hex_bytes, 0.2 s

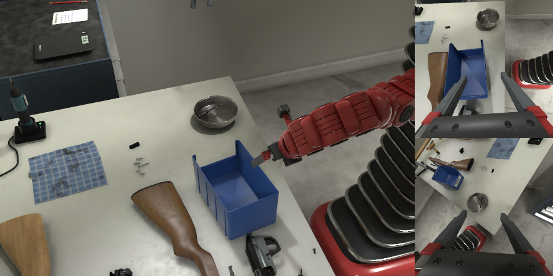R -63 825 1597, -14 77 -62, -65 40 65, 80. L 112 931 959, -27 79 54, 91 3 42, 80. Camera 2043, -4 67 75, 100 5 0

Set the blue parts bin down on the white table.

7FD8067FD8008008000008088087FA800800800002
